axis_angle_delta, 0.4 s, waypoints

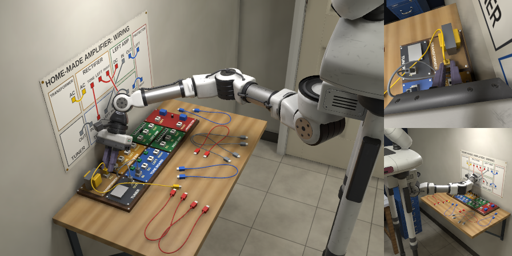R 869 144 49, 0 61 -79, 100 0 0, 13. Base. Camera 150 935 959, 36 -72 -59, -90 -43 -3

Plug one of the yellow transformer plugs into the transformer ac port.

position: 0.0 0.0 -0.1; rotation: -0.99 0.07 0.10 0.9; gripper: 2.3
base: 0.0 0.0 0.0
